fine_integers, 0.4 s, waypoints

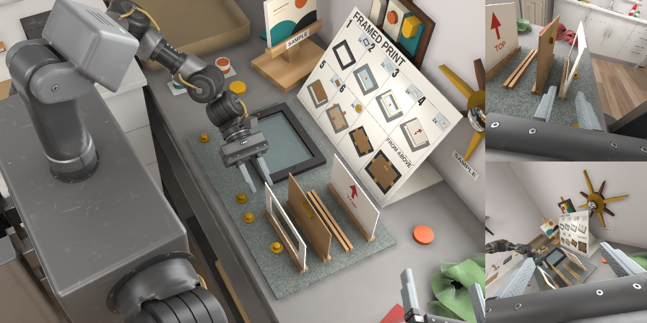R 470 -363 339, 55 82 -14, 77 -57 -27, 110. L 436 102 72, -9 -92 -38, -100 9 0, 33. Base. Camera 4 -521 1165, 32 51 -80, 85 -52 0
47045,-36333,33920,-18107,-6563,-13490,11000,43564,10168,7171,14060,-15443,9446,3320,0,0,0

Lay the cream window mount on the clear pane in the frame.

47065,-36319,33922,-18107,-6564,-13491,11000,43034,5972,5472,14070,-15438,9432,3320,-19,0,5
